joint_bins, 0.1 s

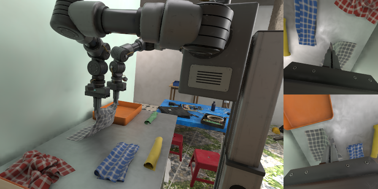R joints 99 5 -120 84 -62 12 71, 552 -77 196, 0 0 -100, -99 -14 0, 2. L joints 95 15 -111 95 -70 3 88, 522 124 197, 1 -1 -100, 99 14 1, 2. Torso joints 834. Base. Camera 34 686 452, 40 -89 -21, -90 -43 8

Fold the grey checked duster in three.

132 129 130 131 126 130 129 0 133 129 127 132 128 132 130 0 129 128 128 128
